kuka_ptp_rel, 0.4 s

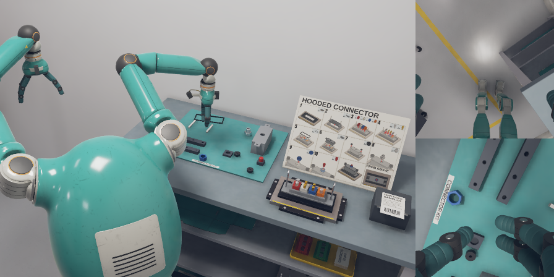R joints 137 18 102 119 64 82 98, 293 -488 157, -1 0 -100, 92 -40 -1, 22, tips 0 -21 145, 12 19 146, -12 19 147. L joints 128 45 -73 64 -73 109 -39, 552 98 274, 0 0 -100, 0 -100 0, 126, tips 0 75 145, 12 -74 147, -12 -74 147. Torso joints 435. Base. Camera -999 208 1031, 73 -40 -55, -46 -89 4

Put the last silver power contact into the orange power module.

R: PTP_REL {A1 -3.61, A2 -9.86, A3 7.46, A4 -6.03, A5 7.68, A6 1.08, A7 12.13}
R: GRIP(22.2)
L: PTP_REL {A1 0.36, A2 0.09, A3 0.08, A4 0.05, A5 0.04, A6 0.19, A7 0.11}
SET_torso({t1 -1.3})
